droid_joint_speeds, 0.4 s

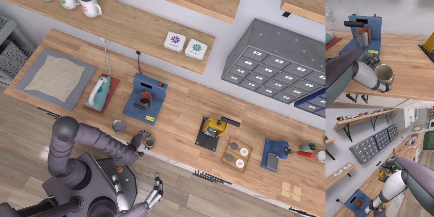R joints -60 -24 9 98 -55 82 112, 351 -117 656, 53 63 -57, 77 -63 1, 114, tips 15 -24 137, 21 109 141, 4 109 141, -13 110 136, -28 111 118. L joints -21 28 15 127 77 -54 -4, 518 9 72, 47 -38 -80, -64 -77 0, 61, tips 20 -8 143, 22 -84 142, 4 -83 143, -13 -97 136, -27 -100 121. Torso joints 550. Camera 380 -126 1302, 28 20 -94, 76 -64 9

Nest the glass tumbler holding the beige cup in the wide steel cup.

[0.00, 0.00, 0.00, 0.00, 0.00, 0.00, 0.00, 0.00, 0.000, 0.000, 0.000, 0.000, 0.000, 0.000, 0.000, 0.000, 0.000, 0.000, 0.000, 0.000, 0.000, 0.000, 0.000, -0.01, -0.04, 0.01, -0.02, 0.11, -0.04, -0.04, 0.60, 0.000, 0.000, 0.000, 0.000, 0.000, 0.000, 0.000, 0.000, 0.000, 0.000, 0.000, 0.000, 0.000, 0.000, 0.000, 0.000]
